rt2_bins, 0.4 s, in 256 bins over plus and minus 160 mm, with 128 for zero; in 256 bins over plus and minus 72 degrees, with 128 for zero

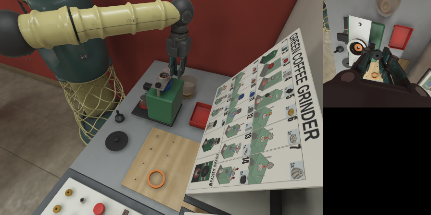R 662 291 1053, 0 0 -100, 88 48 0, 22. Camera 1130 -86 1491, -56 35 -75, 55 84 -2

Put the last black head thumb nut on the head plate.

0 74 148 130 128 128 134 230
